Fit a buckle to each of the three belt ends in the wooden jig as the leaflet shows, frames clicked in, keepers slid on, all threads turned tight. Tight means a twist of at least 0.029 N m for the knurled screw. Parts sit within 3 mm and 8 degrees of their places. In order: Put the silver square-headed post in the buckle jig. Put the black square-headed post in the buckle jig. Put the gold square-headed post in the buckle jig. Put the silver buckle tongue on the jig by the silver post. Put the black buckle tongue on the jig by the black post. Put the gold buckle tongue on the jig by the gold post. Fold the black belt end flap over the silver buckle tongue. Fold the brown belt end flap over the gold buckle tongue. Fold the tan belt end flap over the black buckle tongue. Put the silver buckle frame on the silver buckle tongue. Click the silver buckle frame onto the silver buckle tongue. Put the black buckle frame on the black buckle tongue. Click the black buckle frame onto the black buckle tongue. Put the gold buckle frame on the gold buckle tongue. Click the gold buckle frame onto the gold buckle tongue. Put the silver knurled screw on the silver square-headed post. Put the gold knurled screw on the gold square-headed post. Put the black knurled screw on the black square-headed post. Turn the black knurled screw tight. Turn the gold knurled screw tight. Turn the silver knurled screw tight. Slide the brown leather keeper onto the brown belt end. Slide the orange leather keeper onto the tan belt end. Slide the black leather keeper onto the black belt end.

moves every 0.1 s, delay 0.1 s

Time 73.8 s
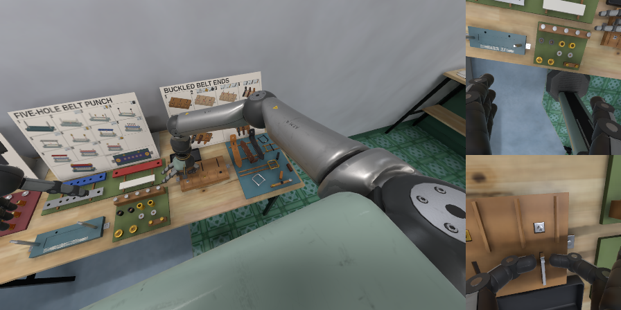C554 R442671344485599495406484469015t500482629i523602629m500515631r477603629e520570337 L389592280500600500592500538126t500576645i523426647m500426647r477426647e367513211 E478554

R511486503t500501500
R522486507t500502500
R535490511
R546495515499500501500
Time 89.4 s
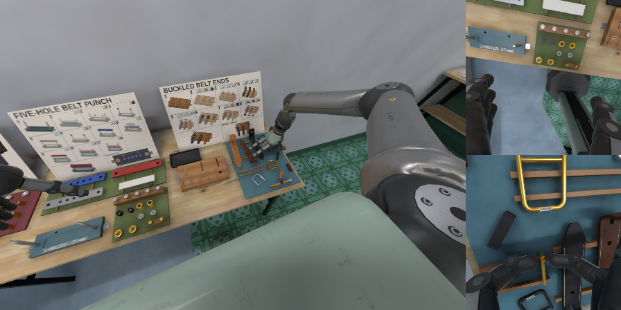C554 R547674382480598493407479470013t500484629i523600631m500515631r477603629e596562334 L389592280500600500592500538126t500576645i523426647m500426647r477426647e366513210 E478554

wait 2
Rt500502500i500502498m500498500
Rt500505500m500495500
hold
Rt500505500m500495500
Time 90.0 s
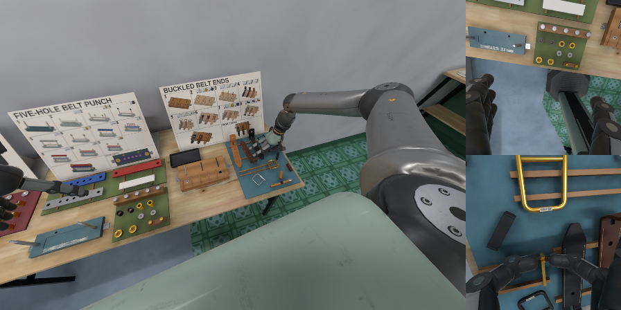C554 R547674382480598493407479470011t500485629i523600631m500513631r477603629e595563334 L389592280500600500592500538126t500576645i523426647m500426647r477426647e366513211 E478554

Rt500504500m500495500
Rt500504500m500495500
Rt500501500m500498500
Rt500501498i500502498m500497498r500499501
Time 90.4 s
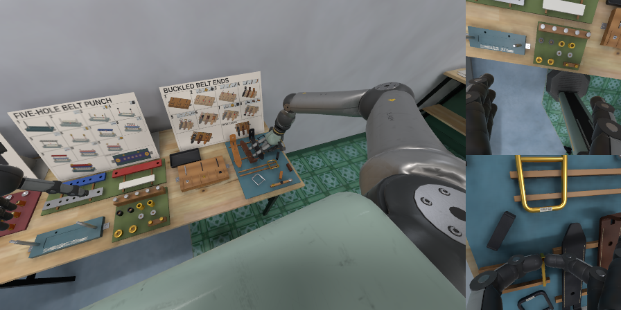C554 R547674382480598493407479470001t500490630i523600632m500508631r477603629e595562334 L389592280500600500592500538126t500576645i523426647m500426647r477426647e366513211 E478554

R500500499t500502497i500499500m500494496r500496504
Rt500504496i500496503m500492494r500494505
R500499499i500494505r500494505
R500495499t500505497i500495504m500493496r500494505
